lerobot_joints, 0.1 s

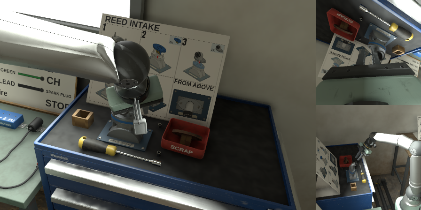R joints 19 2 -36 105 36 57 79, 407 -324 143, 57 2 -82, -43 86 -28, 18. Torso joints 431. Camera -94 -447 522, 81 13 -57, 23 -97 11
{"j1.pos": 18.9, "j2.pos": 2.5, "j3.pos": -36.0, "j4.pos": 105.5, "j5.pos": 36.0, "j6.pos": 57.1, "j7.pos": 78.6, "grip.pos": 16, "t1.pos": 431.0}

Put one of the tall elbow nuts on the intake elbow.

{"j1.pos": 19.0, "j2.pos": 7.8, "j3.pos": -34.5, "j4.pos": 100.5, "j5.pos": 32.5, "j6.pos": 59.2, "j7.pos": 60.0, "grip.pos": 16, "t1.pos": 431.0}
